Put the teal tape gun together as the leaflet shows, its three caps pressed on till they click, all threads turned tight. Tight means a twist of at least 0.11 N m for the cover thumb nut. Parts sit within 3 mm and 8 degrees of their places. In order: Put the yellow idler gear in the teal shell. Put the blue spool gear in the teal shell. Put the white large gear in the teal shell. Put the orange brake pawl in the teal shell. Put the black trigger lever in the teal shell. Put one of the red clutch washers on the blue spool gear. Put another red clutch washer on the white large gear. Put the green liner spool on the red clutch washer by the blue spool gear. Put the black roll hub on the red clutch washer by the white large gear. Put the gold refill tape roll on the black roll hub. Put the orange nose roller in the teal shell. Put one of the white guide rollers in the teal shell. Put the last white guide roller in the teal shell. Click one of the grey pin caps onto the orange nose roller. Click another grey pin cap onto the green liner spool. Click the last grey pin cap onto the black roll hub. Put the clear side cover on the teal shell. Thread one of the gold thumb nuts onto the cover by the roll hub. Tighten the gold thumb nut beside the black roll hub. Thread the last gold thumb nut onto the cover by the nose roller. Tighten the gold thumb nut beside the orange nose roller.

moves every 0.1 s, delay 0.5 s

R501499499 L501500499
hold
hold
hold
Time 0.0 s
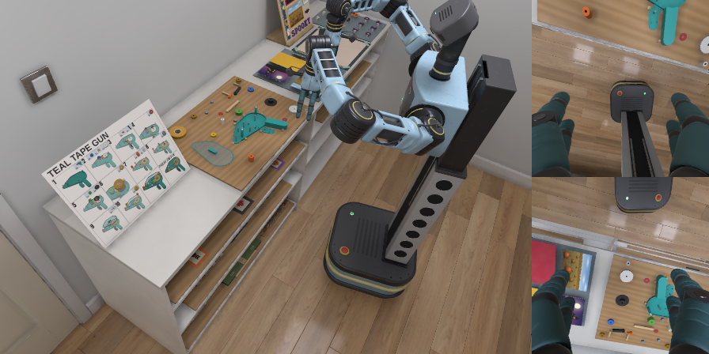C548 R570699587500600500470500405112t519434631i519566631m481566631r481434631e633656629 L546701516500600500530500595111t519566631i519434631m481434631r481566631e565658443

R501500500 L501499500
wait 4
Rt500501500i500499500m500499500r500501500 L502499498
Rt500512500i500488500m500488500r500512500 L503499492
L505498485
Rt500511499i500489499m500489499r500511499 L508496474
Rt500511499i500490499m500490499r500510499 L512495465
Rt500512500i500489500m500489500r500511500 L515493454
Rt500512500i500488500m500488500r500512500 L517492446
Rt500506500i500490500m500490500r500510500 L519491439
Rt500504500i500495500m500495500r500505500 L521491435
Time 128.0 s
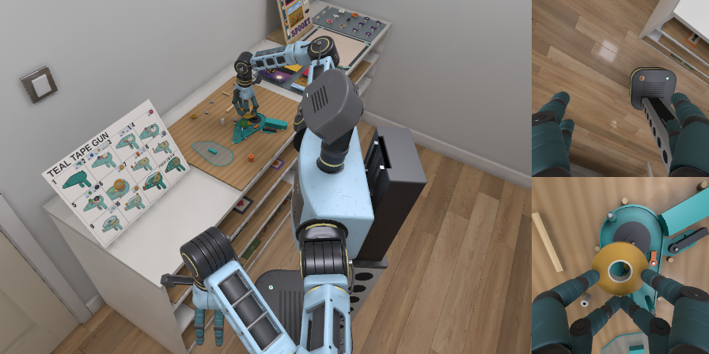C548 R491747562499600501570501428046t518469631i519531631m481505632r481495631e557661533 L481693330500600500503500600111t519566631i519434631m481434631r481566631e531673284

hold
hold
R500499499
R500500499
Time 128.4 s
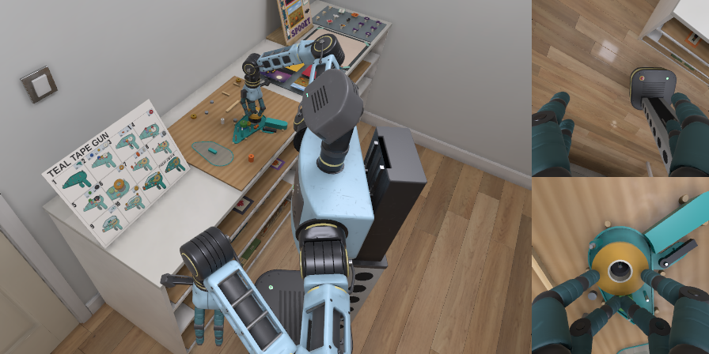C548 R496749563500600500564500423046t518469631i519531631m481505632r481495631e558660533 L481693330500600500503500600111t519566631i519434631m481434631r481566631e531673284

R500503499
R500505500
R501506500
R501506500
R501506499
R501506499
R501506499
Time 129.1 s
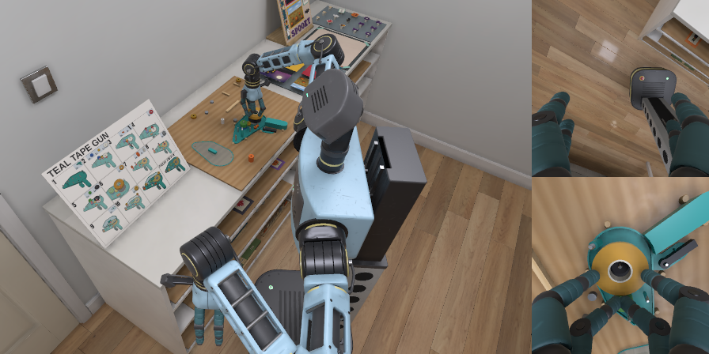C548 R496750563500600500564500423046t518469631i519531631m481505632r481495631e557660533 L481693330500600500503500600111t519566631i519434631m481434631r481566631e531673284

R501506499
R501506499
R501505500
hold
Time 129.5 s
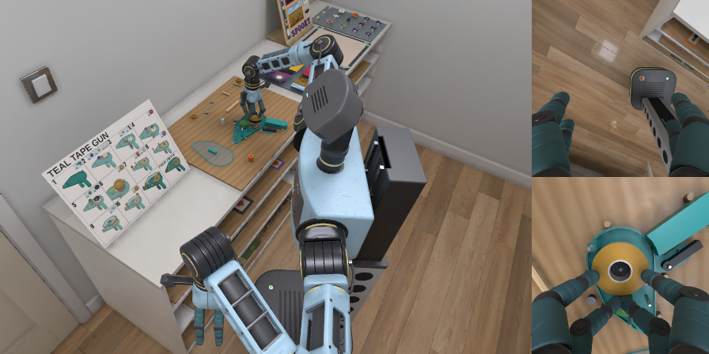C548 R496752563500600500564500423046t518469631i519531631m481505632r481495631e557661533 L481693330500600500503500600111t519566631i519434631m481434631r481566631e531673284

hold
hold
hold
Rt500511498
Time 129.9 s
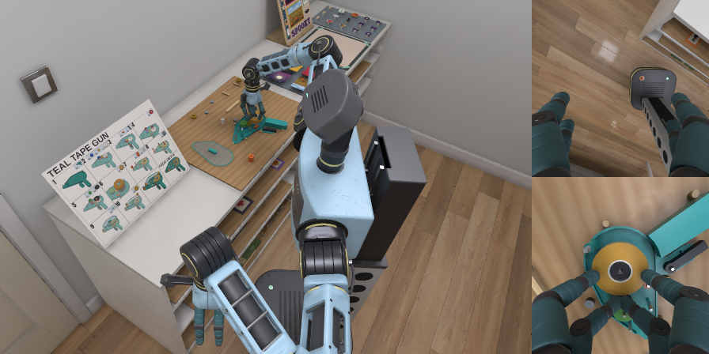C548 R496754563500600500564500423046t518469631i519531631m481505632r481495631e556662534 L481693330500600500503500600111t519566631i519434631m481434631r481566631e531673284

R501499499t500507499i500487498m500491494r500508495
Rt500499500i500498500m500514500r500486500
Rt500494500i500505500m500530500r500470500
Rt500494500i500507500m500530500r500470500
Ri500508500
Ri500504500
hold
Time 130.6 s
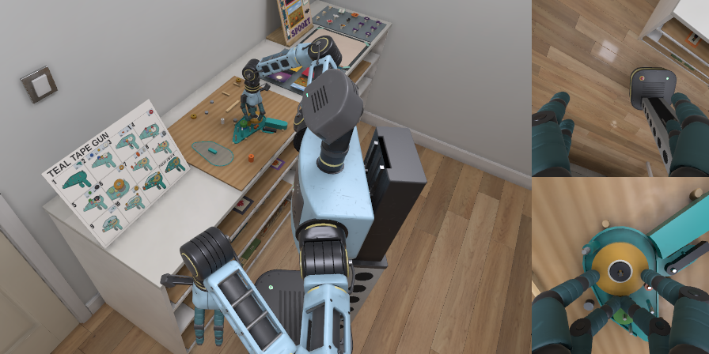C548 R496755563500600500564500423046t518469631i519531631m481506631r481494631e556662534 L481693330500600500503500600111t519566631i519434631m481434631r481566631e531673284

R500496498499501500500
R500490495499503500500
R500484488500507501500
R500481478500512501500
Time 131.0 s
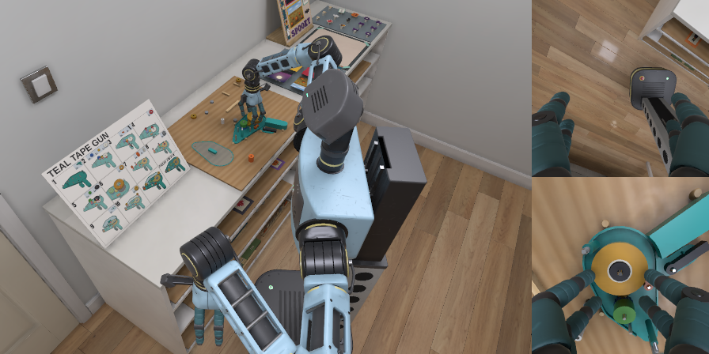C548 R496755563500600500564500423058t518463631i519537631m481535631r481465631e556662534 L481693330500600500503500600111t519566631i519434631m481434631r481566631e531673284

R500481465500519500500t500512500i500488500m500488500r500512500
R499483454500526500500
R499487446499530500500t500512500i500488500m500488500r500512500e507482490
R498490441499533500500t500502500i500497500m500497500r500503500e505484491
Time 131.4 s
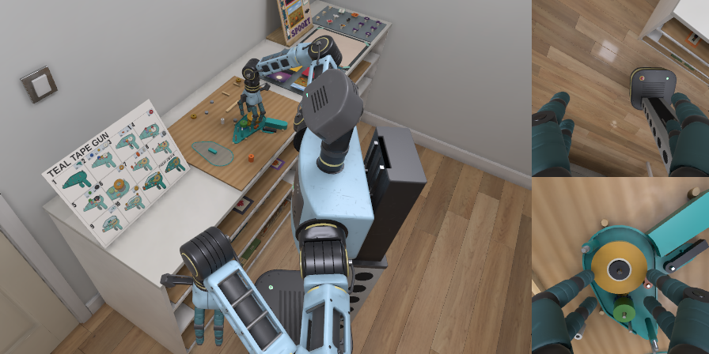C548 R496753562500600499563499422058t518463631i519537631m481537631r481463631e557661533 L481693330500600500503500600111t519566631i519434631m481434631r481566631e531673284

R498494438499535500500t500506499i500490498m500490498r500510498
R498496437499535500500t500501500i500497500m500497500r500503500
R499499438499535500500t500506499i500490498m500490498r500510498
R499502440499533500500t500501500i500498500m500498500r500502500
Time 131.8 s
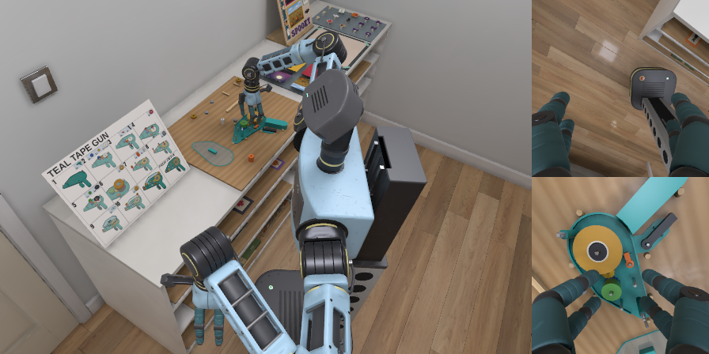C548 R495747551500600501543501410039t518473631i519528631m481528631r481472631e560654530 L481693330500600500503500600111t519566631i519434631m481434631r481566631e531673284

R499505447498530500500t500506499i500491498m500491498r500509498
R499508455498525500500t500499501i500503501m500504501r500496501
R499510466499519500500t500498501
R500511476499513500500
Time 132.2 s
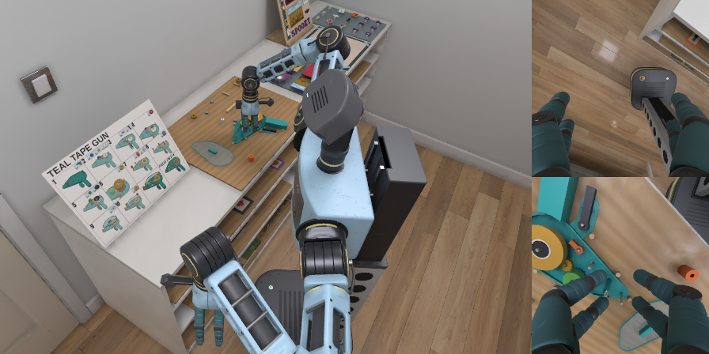C548 R494745531500600501505501400028t518478630i519521630m481521631r481479630e559649527 L481693330500600500503500600111t519566631i519434631m481434631r481566631e531673284

R500509486499508500500
hold
hold
R501500499
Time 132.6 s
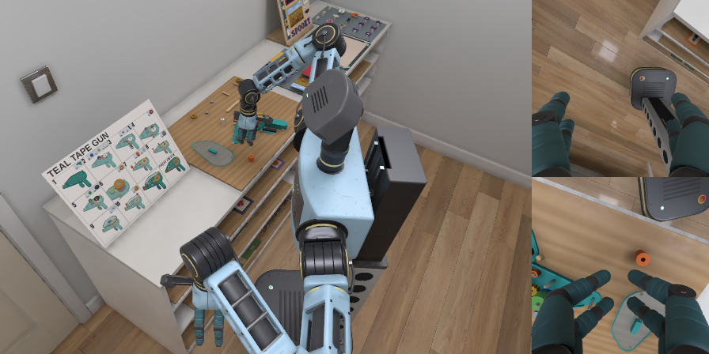C548 R494747513500600500472500404021t518481630i519517630m481517630r481483630e554649528 L481693330500600500503500600111t519566631i519434631m481434631r481566631e531673284

hold
hold
R501508500
R501516501
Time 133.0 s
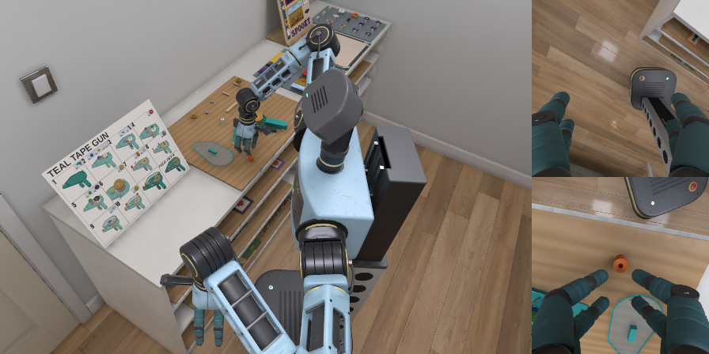C548 R493750509500600500463500407026t518479631i519521631m481521631r481478631e552650529 L481693330500600500503500600111t519566631i519434631m481434631r481566631e531673284

R501520501
R501519500501500501500
R501514500
R502510500
R501505500
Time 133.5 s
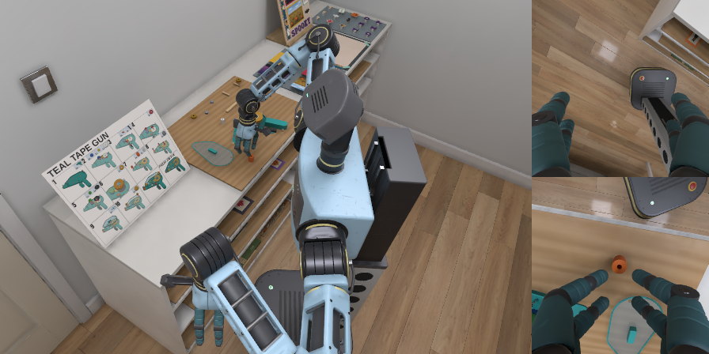C548 R493752508500600500463500407026t518479631i519521631m481521631r481478631e551651530 L481693330500600500503500600111t519566631i519434631m481434631r481566631e531673284

hold
hold
Rt500505500i500496500m500495500r500504500
hold
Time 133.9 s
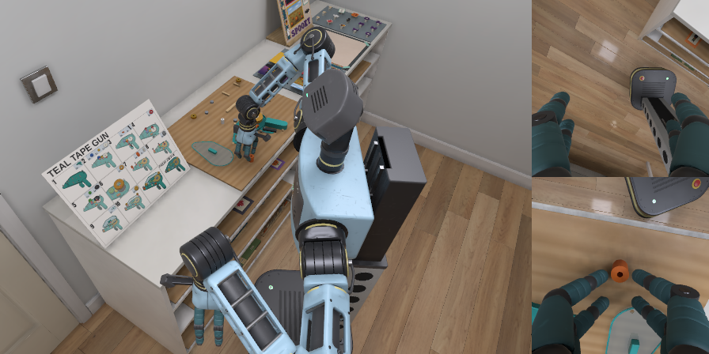C548 R493757509500600500463500407026t518479631i519521631m481521631r481478631e548654532 L481693330500600500503500600111t519566631i519434631m481434631r481566631e531673284

Rt500505500i500496500r500504500
Rt500505500i500496500m500495500r500504500
Rt501500500i500501500m500495500r500504500
Rt500499500r500504500
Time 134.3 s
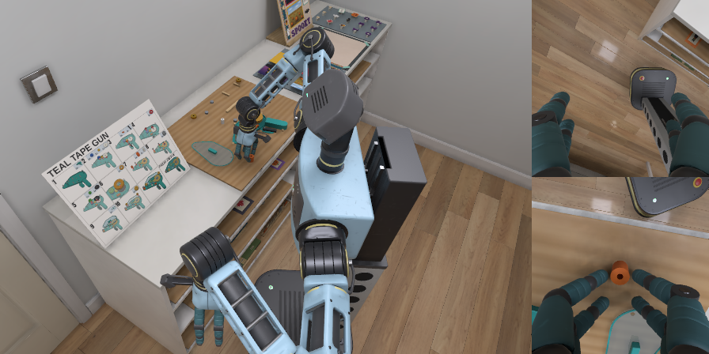C548 R493758509500600500463500407025t518480631i519520631m481521631r481479631e548655532 L481693330500600500503500600111t519566631i519434631m481434631r481566631e531673284

Rm500495500r500504500
Ri500499500m500495500r500504500
Rm500495500r500504500
Rm500495500r500504500
